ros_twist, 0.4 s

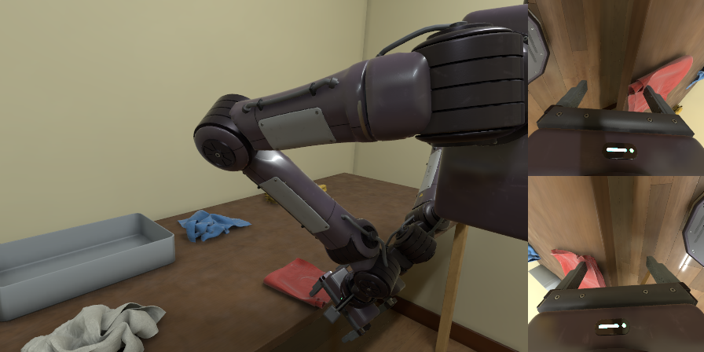R 348 -54 785, 56 23 -80, -82 -3 -58, 110. L 334 43 788, 57 -19 -80, 82 3 57, 104. Base. Camera -59 605 1271, 72 -65 -25, -66 -75 2

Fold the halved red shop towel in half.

right_twist: {linear: {x: -0.088, y: -0.010, z: 0.000}, angular: {x: 0.00, y: 0.00, z: 0.00}}
right_gripper: {position: 0.110}
left_twist: {linear: {x: -0.062, y: -0.007, z: -0.002}, angular: {x: 0.00, y: 0.00, z: 0.00}}
left_gripper: {position: 0.104}
cmd_vel: {linear: {x: 0.000, y: 0.000}, angular: {z: 0.000}}
